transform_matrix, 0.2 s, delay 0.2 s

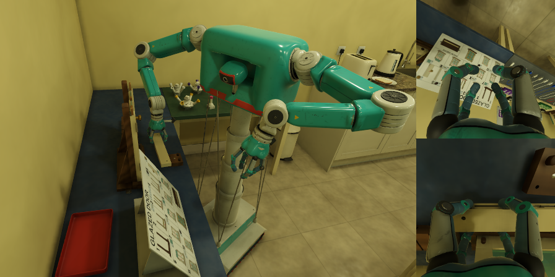R 287 -324 831, 4 0 -100, 94 34 4, 63, tips 0 -37 122, 37 0 122, 0 39 123, -39 0 123. L 402 297 1076, 26 -17 -95, -63 72 -30, 36, tips 0 25 123, 25 0 123, 0 -24 123, -24 0 123. Base. Camera 940 606 1585, -63 -55 -55, -69 72 7
right matrix: -0.338 0.940 0.040 0.287 0.941 0.338 0.005 -0.324 -0.009 0.040 -0.999 0.831; gripper: 0.063; thumb: 0.000 -0.037 0.122; index: 0.037 0.000 0.122; middle: 0.000 0.039 0.123; ring: -0.039 0.000 0.123
left matrix: -0.734 -0.628 0.260 0.402 -0.675 0.719 -0.168 0.297 -0.082 -0.299 -0.951 1.076; gripper: 0.036; thumb: 0.000 0.025 0.123; index: 0.025 0.000 0.123; middle: 0.000 -0.024 0.123; ring: -0.024 0.000 0.123
base: 0.000 0.000 0.000

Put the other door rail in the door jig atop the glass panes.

right matrix: -0.500 0.834 0.232 0.303 0.863 0.501 0.060 -0.296 -0.067 0.231 -0.971 0.868; gripper: 0.048; thumb: 0.000 -0.012 0.113; index: 0.001 0.000 0.107; middle: 0.000 0.000 0.107; ring: 0.000 0.000 0.106
left matrix: -0.629 -0.771 0.103 0.408 -0.765 0.589 -0.261 0.234 0.141 -0.243 -0.960 1.088; gripper: 0.045; thumb: 0.000 0.029 0.123; index: 0.030 0.000 0.123; middle: 0.000 -0.029 0.123; ring: -0.030 0.000 0.123
